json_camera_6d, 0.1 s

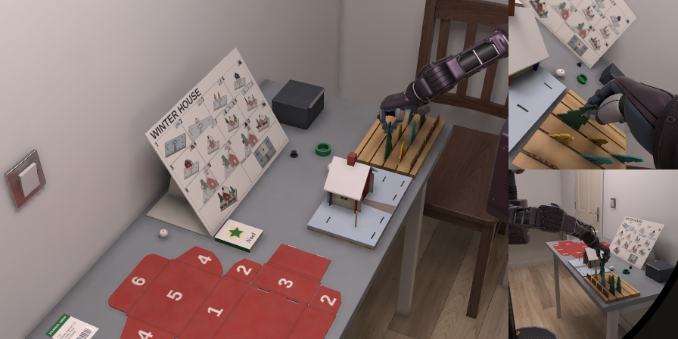R 347 -105 1904, -1 76 65, -88 -31 35, 0, tips 12 35 104, 20 46 106, 5 46 105, -8 34 53, -17 33 48. Base. Camera 1242, -5 -78 -63
{"arm": {"position": [0.347, -0.105, 1.904], "rotation": [-0.468, 0.574, -0.672, -0.884, -0.315, 0.347], "gripper": 0.000, "thumb": [0.012, 0.035, 0.104], "index": [0.020, 0.046, 0.106], "middle": [0.005, 0.046, 0.105], "ring": [-0.008, 0.034, 0.053], "little": [-0.017, 0.033, 0.048]}, "base": [0.000, 0.000, 0.000]}

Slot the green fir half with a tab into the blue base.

{"arm": {"position": [0.347, -0.114, 1.897], "rotation": [-0.467, 0.574, -0.672, -0.884, -0.314, 0.346], "gripper": 0.000, "thumb": [0.014, 0.047, 0.100], "index": [0.019, 0.040, 0.104], "middle": [0.005, 0.041, 0.102], "ring": [-0.008, 0.034, 0.051], "little": [-0.017, 0.033, 0.046]}, "base": [0.000, 0.000, 0.000]}
